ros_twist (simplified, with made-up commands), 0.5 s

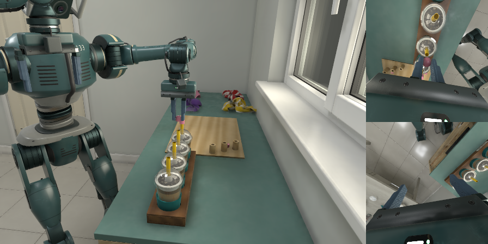R 350 -121 392, 0 0 -100, 0 100 0, 110. L 451 225 241, -1 1 -100, -80 -60 0, 19. Base. Camera 1018 -344 530, -65 67 -36, 72 70 1

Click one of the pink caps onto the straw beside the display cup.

right_twist: {linear: {x: 0.000, y: 0.000, z: 0.000}, angular: {x: 0.00, y: 0.00, z: 0.00}}
right_gripper: {position: 0.110}
left_twist: {linear: {x: 0.003, y: -0.001, z: -0.019}, angular: {x: 0.00, y: 0.00, z: 0.00}}
left_gripper: {position: 0.000}
cmd_vel: {linear: {x: 0.000, y: 0.000}, angular: {z: 0.000}}
